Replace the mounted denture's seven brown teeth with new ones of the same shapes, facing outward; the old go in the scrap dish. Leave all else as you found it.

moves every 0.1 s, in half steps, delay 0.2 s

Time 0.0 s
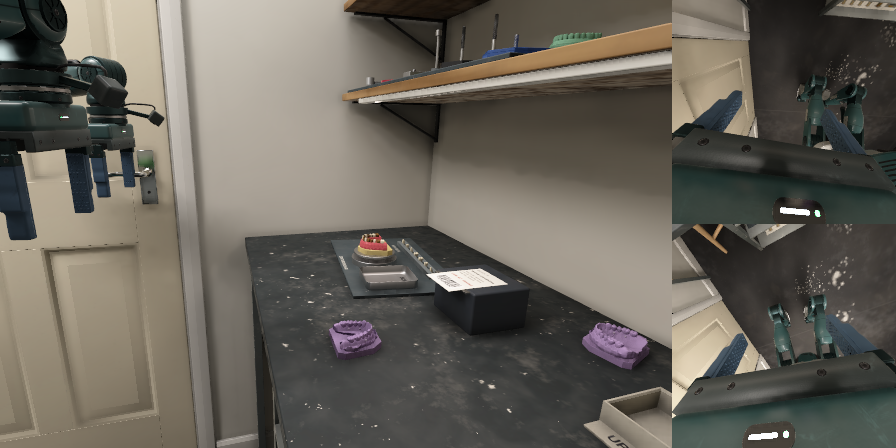C514 R420526358500600500512500401110e415484284 L390533443500600500511500401110e317490456

hold
R500496500 L500496500
R500486500e500486500 L500486500e500486500
R500472500e500472500 L500472500e500470500
R500460500e500460500 L500460500e500460500
R500452500e498456500 L500452500e502456500
R500450500e498456500 L500450500e501454498
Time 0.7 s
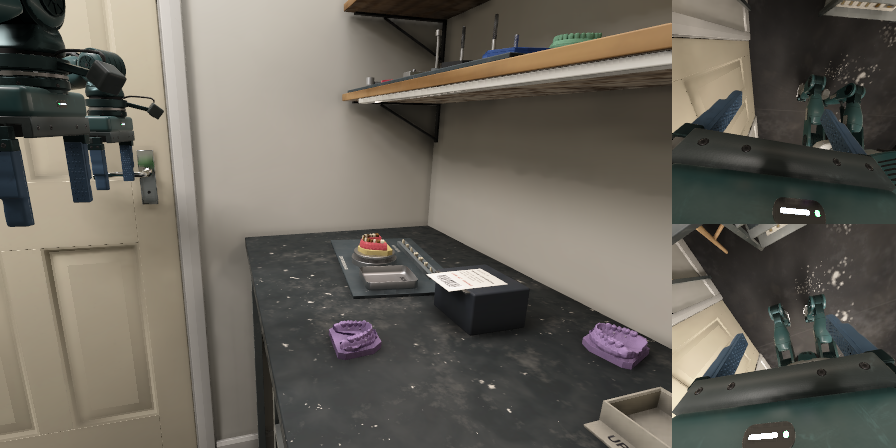C514 R420520358500600500512500401110e415478284 L390527443501600500511500401110e317485456

R500456500e500458500 L500456500e500458498
R500460500e500460500 L500460500e500460500
R500460500e500460500 L500460500e500460502
R500460500e500458500 L500460500e500460500
R500462500e500460500 L500462500e500460500
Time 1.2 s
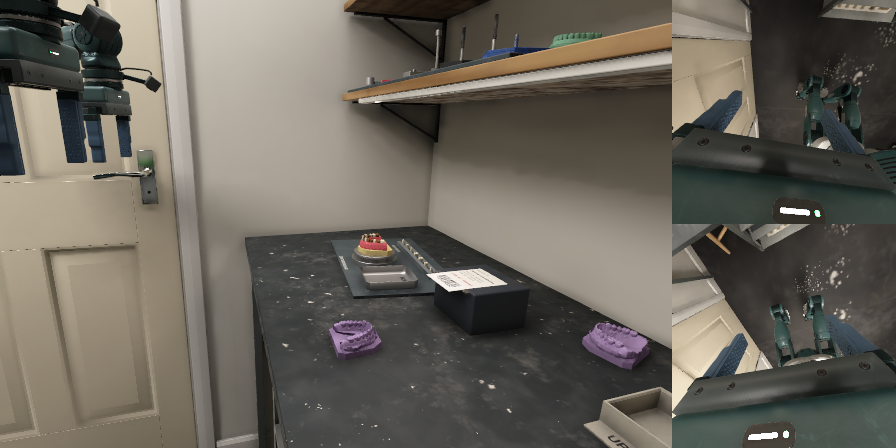C514 R420507358500600500512500401110e414467284 L390514443501600500511500401110e317473456

R500460500e500460500 L500460500e500460500
R500458500e500460500 L500458500e500460500
R500460500e500460500 L500462500e500460500
R500462500e500460500 L500464500e500462500
R500466500e502462500 L500466500e500462502
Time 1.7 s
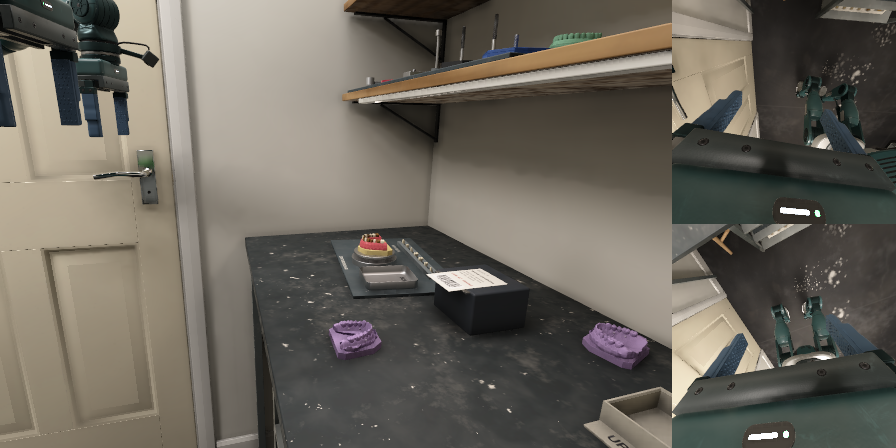C514 R420496358500600500512500401110e414456284 L390503443500600500511500401110e317462456

R500474500e503464497 L500472500e499466504
R500488500 L500486500e499480502
hold
R500500500
hold
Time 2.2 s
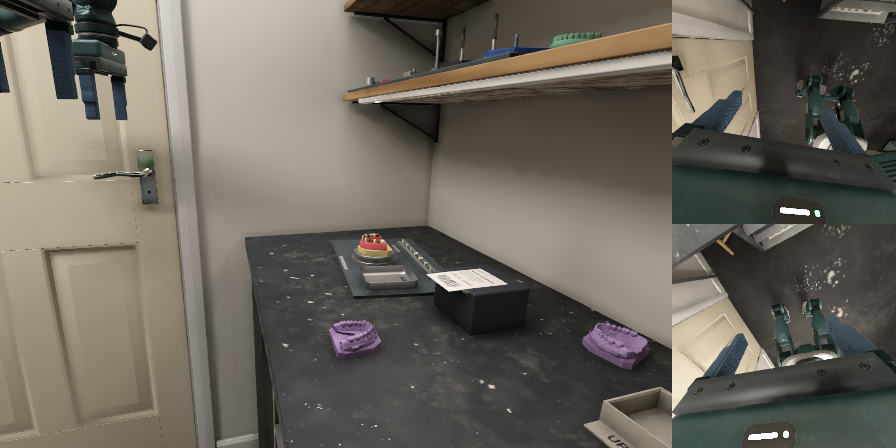C514 R420491358500600500512500401110e415449284 L390498443500600500511500401110e317455456

hold
hold
B504501496
B513502487
B525504475
B537505464
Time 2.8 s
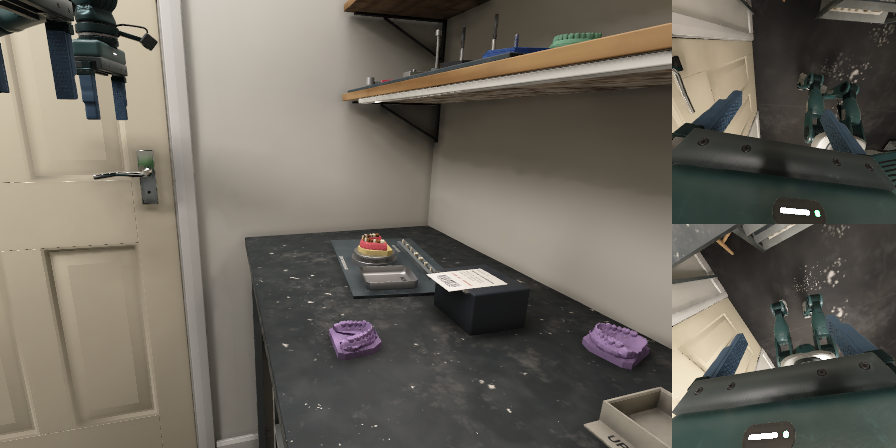C514 R421491358500600500511500401110e416449283 L392497443501600500510500401110e321455457

B547507454
B554507446
B560508440
B563508437
B564508436
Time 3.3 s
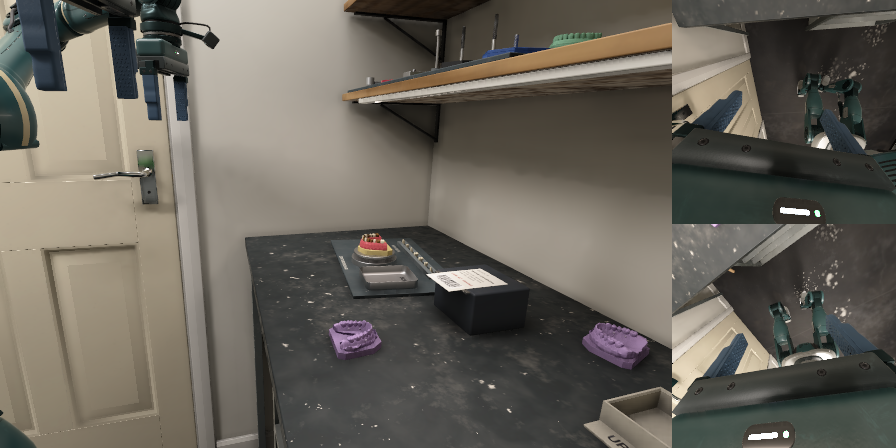C514 R446491349500600500494500400110e431449275 L432498437501600500494500400110e369455463

B562507438
B559507441
B553506447
B544506455
B534505465
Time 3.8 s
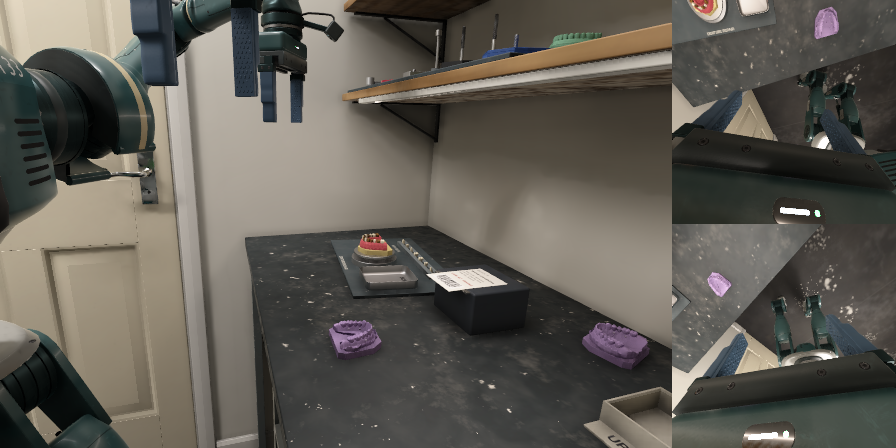C514 R480491328500600500471500404110e447449261 L486498418500600500471500404110e429455458

B524504476
B512502488
hold
hold
hold
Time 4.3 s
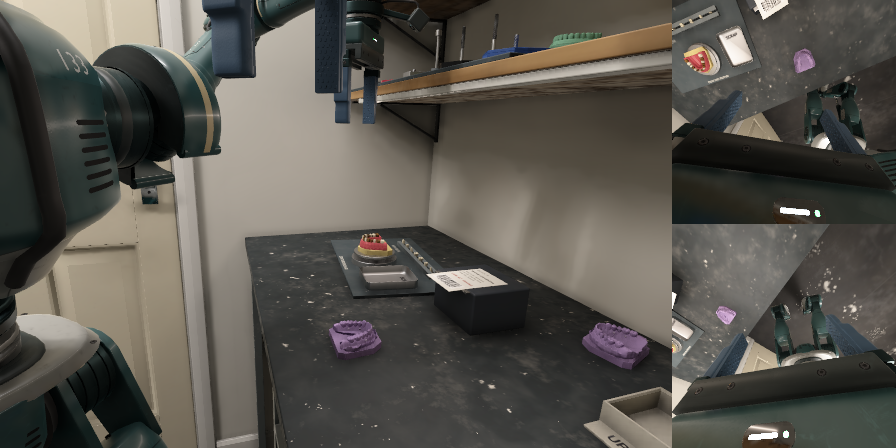C514 R493491317499600500462500407110e452449255 L508498406500600500462500408110e450455453

hold
hold
hold
L499500502
L502506510500498498500
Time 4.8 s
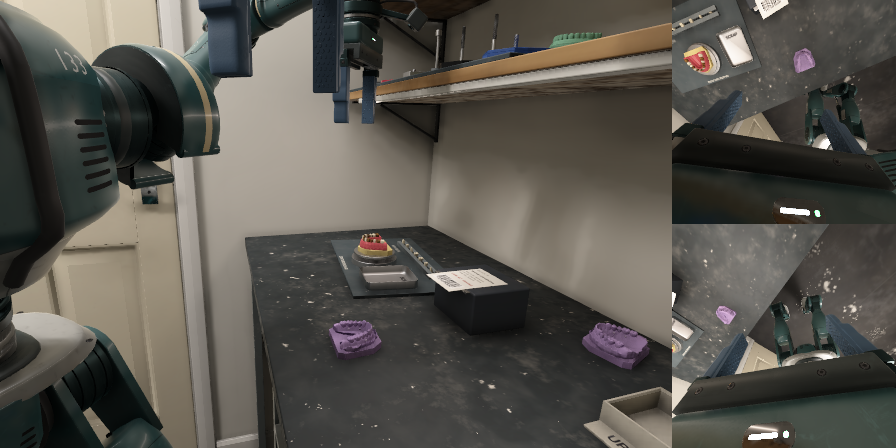C514 R492491317500600500462500407110e451449255 L507498406501600500462500408110e449455453

L503516520499494496500
L505528538496488493500
L507540556495484489500
L511550571496480484500
L511558582498476482500e431524510
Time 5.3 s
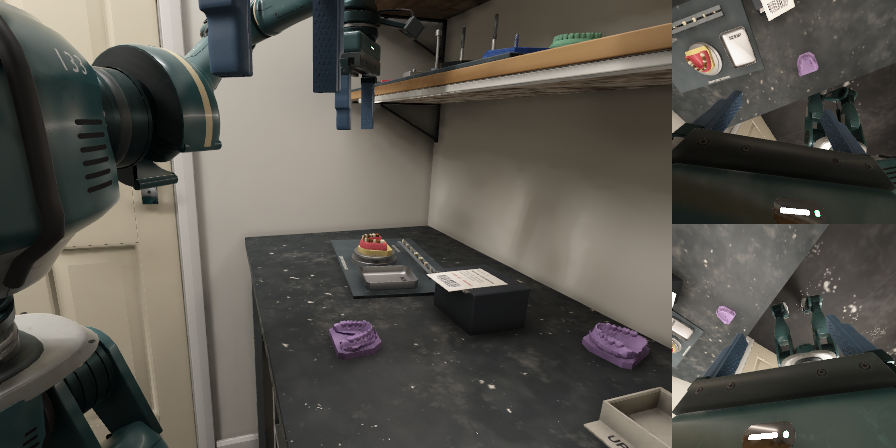C514 R492491317500600500462500407110e452449255 L508502412505600498468500405110e444462457

L512566592497474480500e424516502
L512572600499472480500
L511576606499470478500
L511576608501468477500
L511574608503468477500
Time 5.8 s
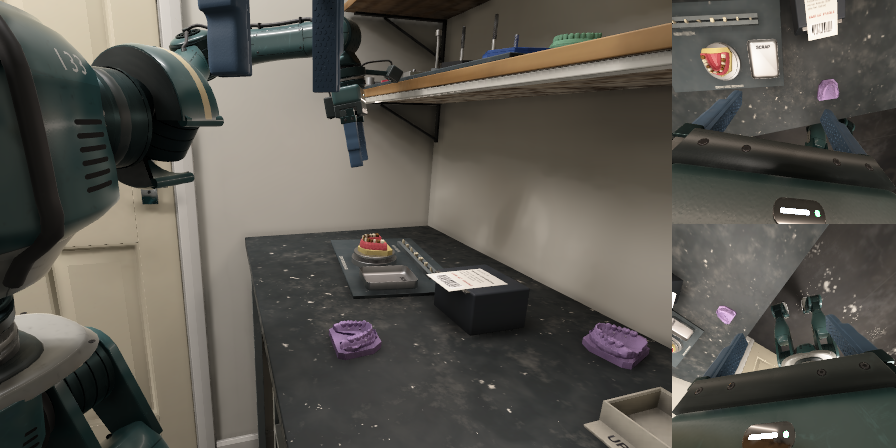C514 R492491317500600500462500407110e452449255 L512520436523597498490500400110e425468458

L512574604505470478500
L511568596506472480500
L509562588506474480500
L508552576504478483500
L507544564505482486500
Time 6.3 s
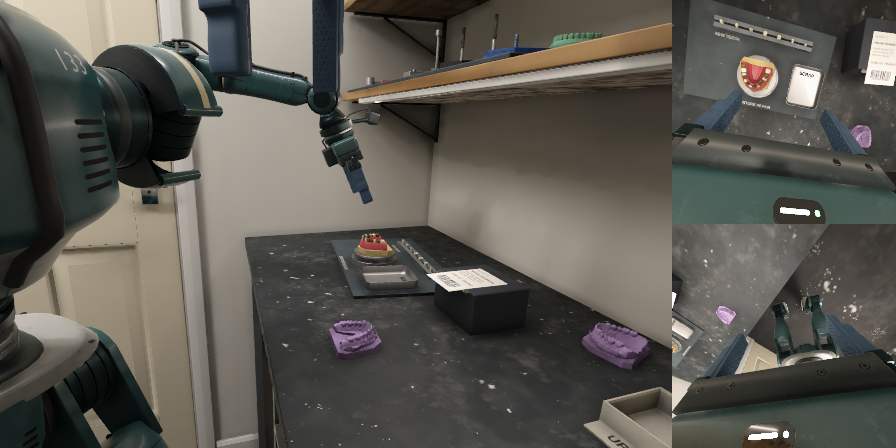C514 R492491317500600500462500407110e452449255 L516539462542590507518500402110e419473459

L505532546504486491500
L503520528503492495500
L501508514
hold
hold
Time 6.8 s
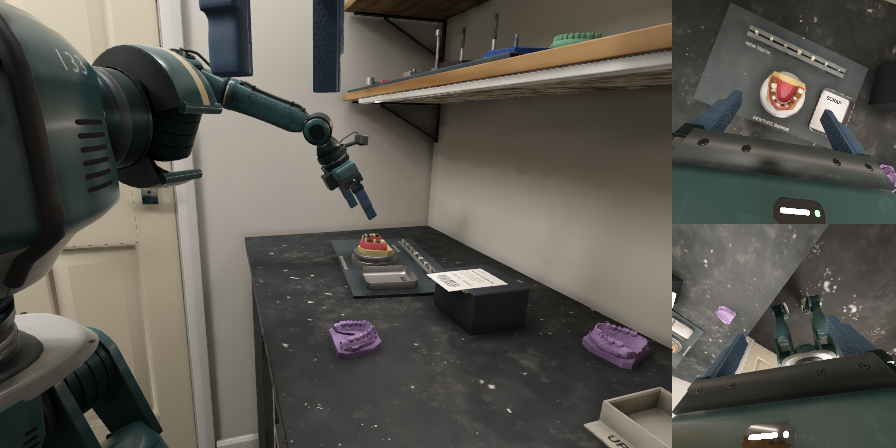C514 R492491317500600500462500407110e452449255 L517548475549586515530500404110e420475460

hold
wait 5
L505504503500500500460
L510510508500500498460
L517520512501500498460
L523526517501500498460
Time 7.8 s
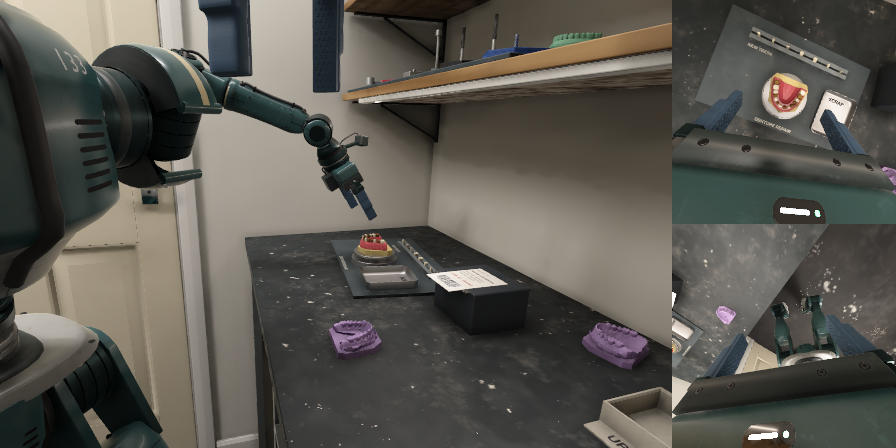C514 R492491317500600500462500407110e452449255 L518549476549586515530500405101e421476460

L527530520500500498460
L529532520499500496460
L529532520501500496460
L525528519501500498460
L520522514501500498463
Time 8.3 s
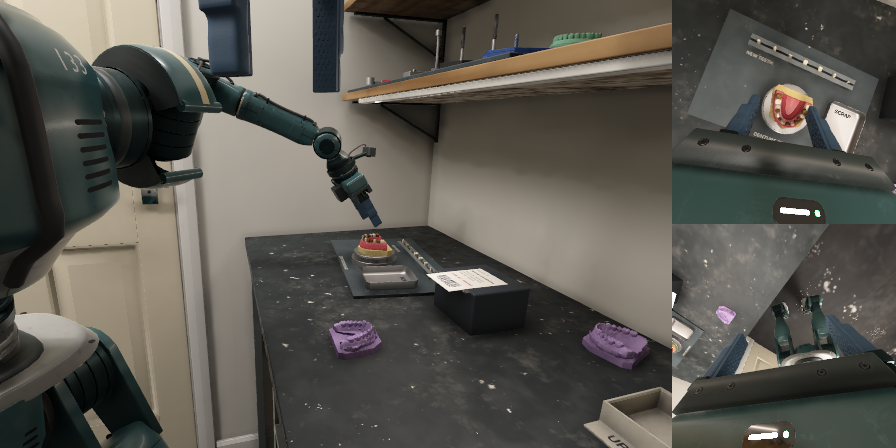C514 R492491317500600500462500407110e452449255 L525557480552584515530499405056e429480463

L513514509
L505506505
hold
hold
hold
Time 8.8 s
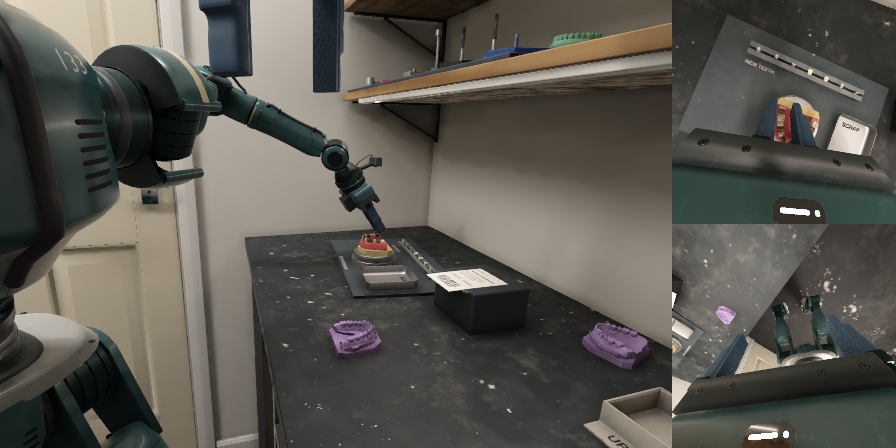C514 R492491317500600500462500407110e452449255 L529561483553583516530499404014e433482464

L500500500
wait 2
L500502500
L500504500
L500506500
L500508500
L500510500
L500510500
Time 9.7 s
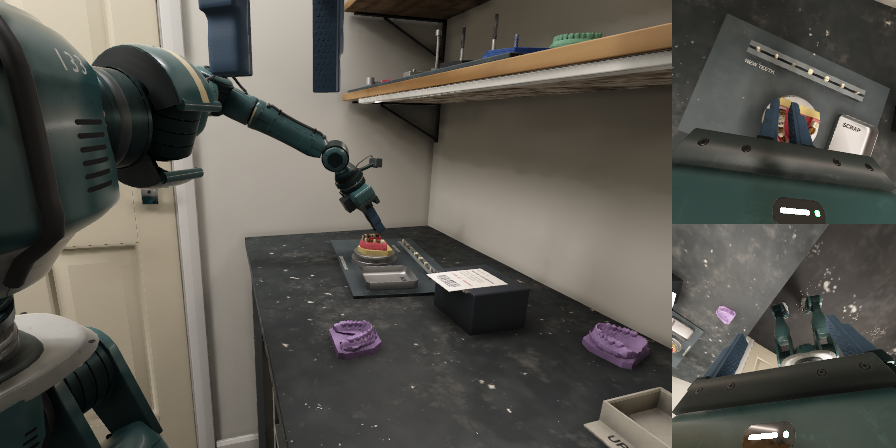C514 R492491317500600500462500407110e452449255 L529562483553584516530499404014e433482464

L500508500
hold
hold
L500500500500500500496
hold
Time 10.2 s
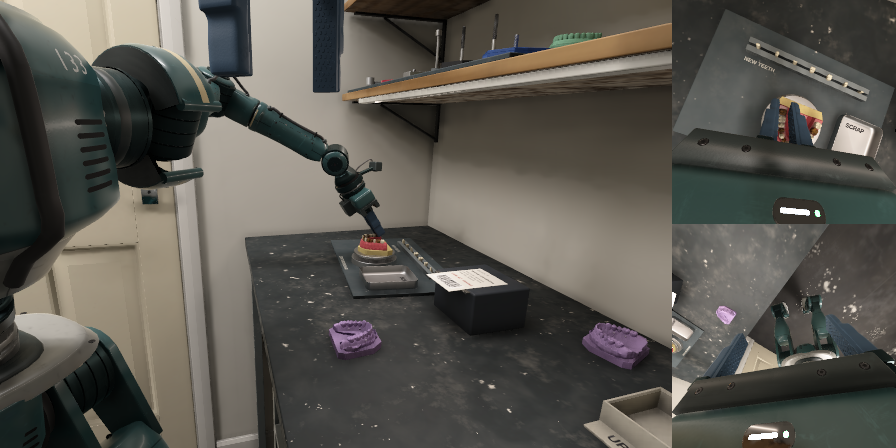C514 R492491317500600500462500407110e452449255 L529564483553583516530499405014e434483464

L500500500500500500497
hold
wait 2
L500496500
L500490500
L500482500
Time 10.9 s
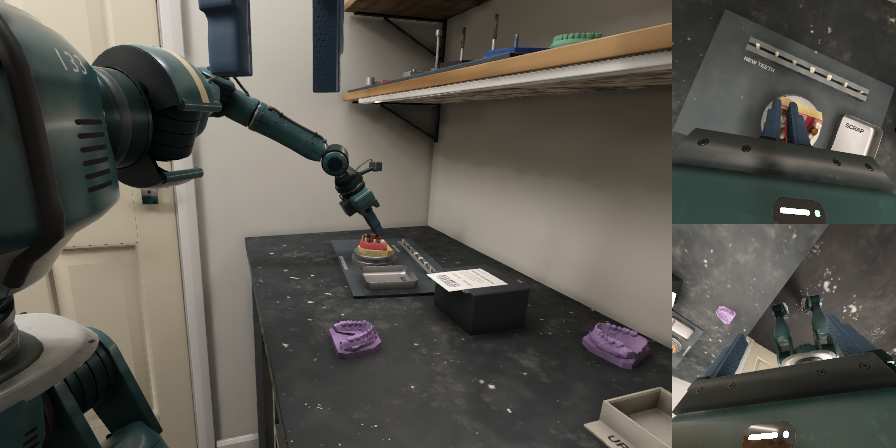C514 R492491317500600500462500407110e452449255 L529563483553583516530499405010e434483464

L500476498
L500472492498496500500e489498498
L500472482499490502500e491494498
L498480459497478505500e503486497
L496492439498466507500e516486498
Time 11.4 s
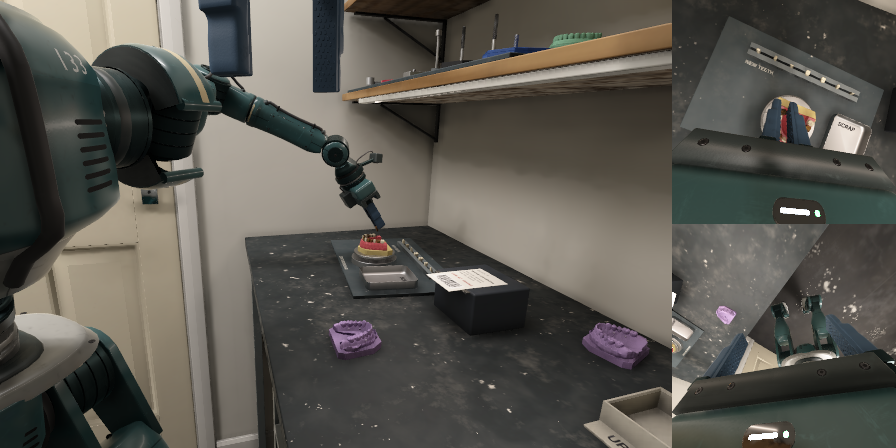C514 R492491318500600500462500407110e452449255 L529557481552584517533499406010e431481464

L496510423496458509500e530500503
L494524415494452510500
L494536413494450508500
L492544416493450506500
L493546426493456506500
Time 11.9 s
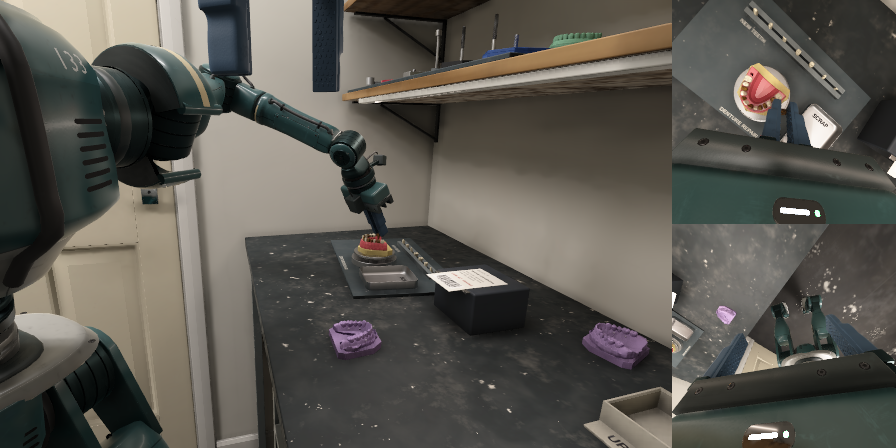C514 R492491317500600500462500407110e452449255 L527560461535589530566499425010e441482464

L494546440493466506500
L495542462495478503500
L498536482496490501500
L499526494498496500500
L500518500
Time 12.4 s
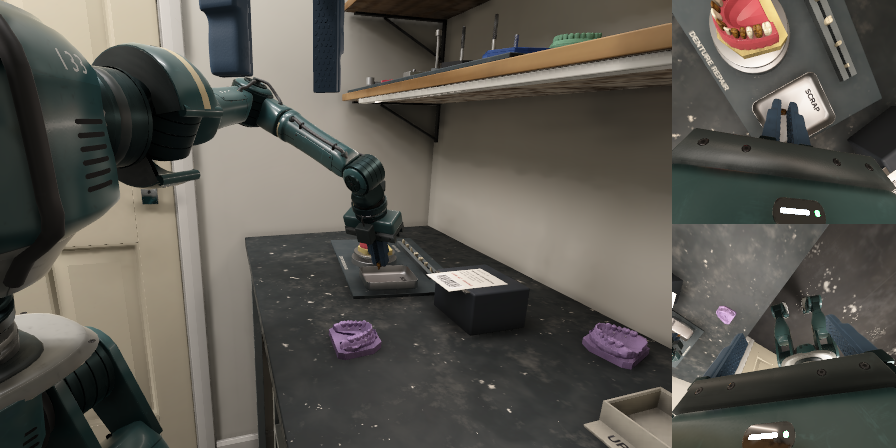C514 R492491317500600500462500407110e452449255 L525572447523591534584499446010e455488464

hold
L500502500
hold
hold
L500500500500500500504
hold
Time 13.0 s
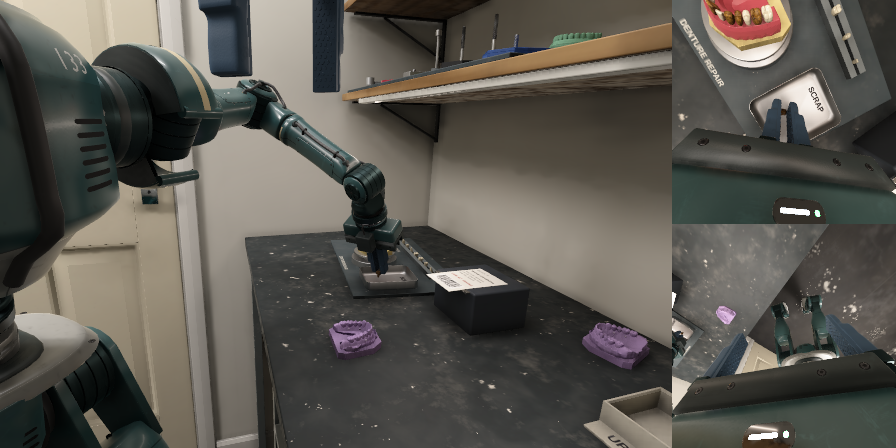C514 R492491317500600500462500407110e452449255 L525574447523591533584499446010e456489464

hold
hold
L502498501
L511494510502492500500
L524490521503482497500
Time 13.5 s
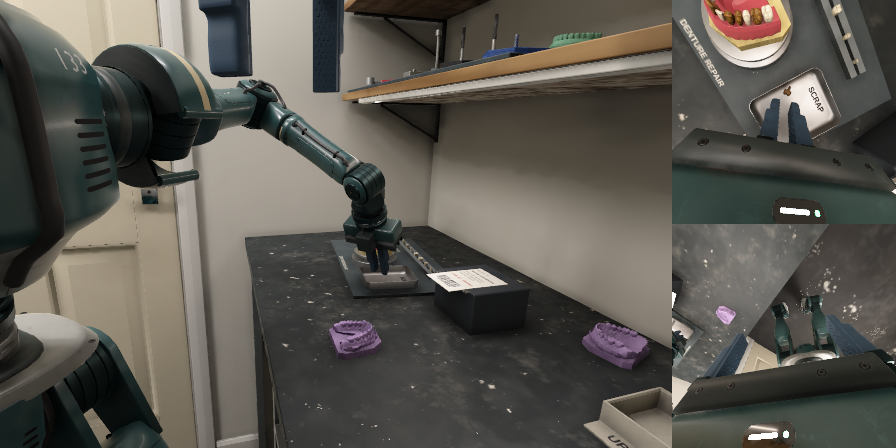C514 R492491317500600500462500407110e452449255 L525574447523591533584499446014e456489464

L542486537505470497500
L553486551509460496500
L564488561512452497500
L569492566512448497500
L566496560512450497500
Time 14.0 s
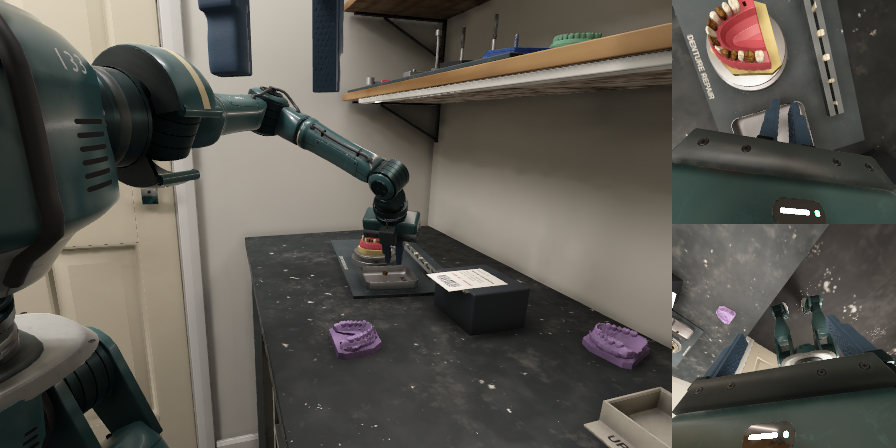C514 R492491317500600500462500407110e452449255 L537571458513588545597499474014e466494461

L560500554510454500500
L545502541508464500500
L529504528506478499500
L514502515504490499500
L505500505
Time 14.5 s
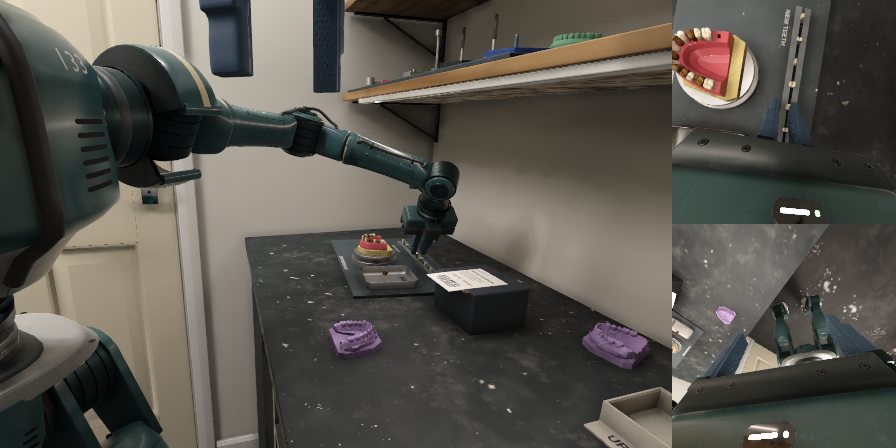C514 R492491317500600500462500407110e452449255 L552571471495585553599499512014e483503453

hold
hold
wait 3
L500502502
L500504502
L500504502
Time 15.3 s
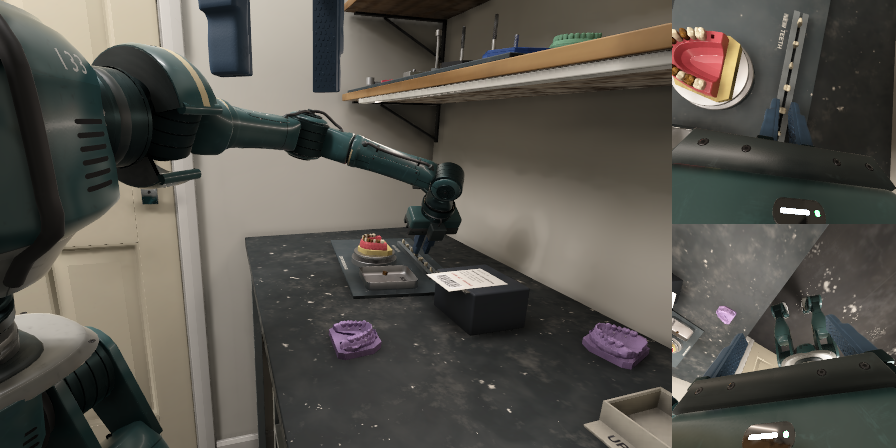C514 R492491317500600500462500407110e452449255 L552571472494585553599499513014e484504452

L500506502
L500508502
L500508502
L500508502
L500508500
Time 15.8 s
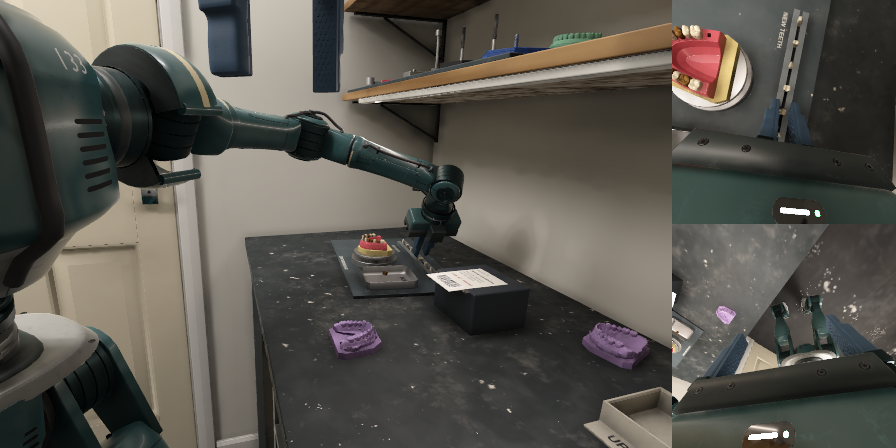C514 R492491317500600500462500407110e452449255 L553573472494585553599499513014e484504452

L500506500
L500506500
hold
L500504500
L500502500502500500496
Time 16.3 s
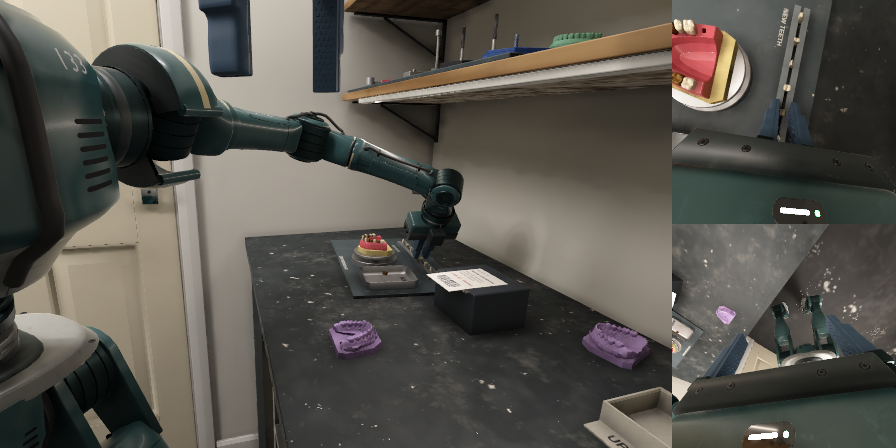C514 R492491317500600500462500407110e452449255 L553575473494585553599499513014e485505451

hold
L502500500500500500500
L500500500500500500497
hold
L500500500
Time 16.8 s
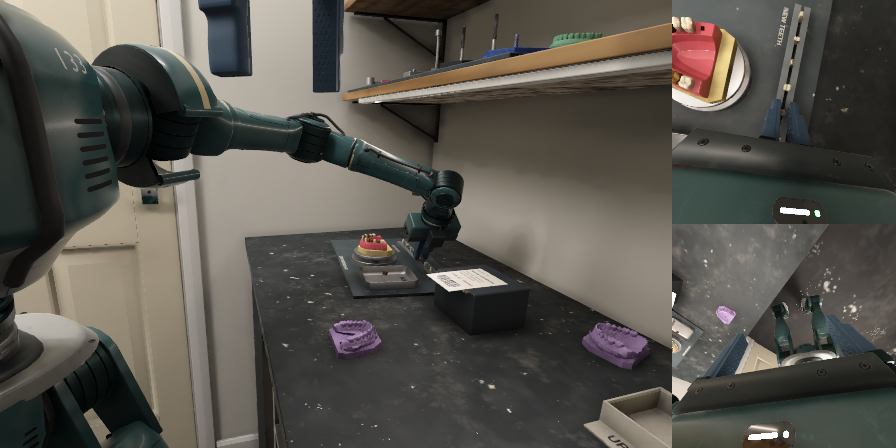C514 R492491317500600500462500407110e452449255 L553575473494584554599499513010e485505451

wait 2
L500496500
L500490500
L500480500
L498474500498502500500
L495468503498508500500
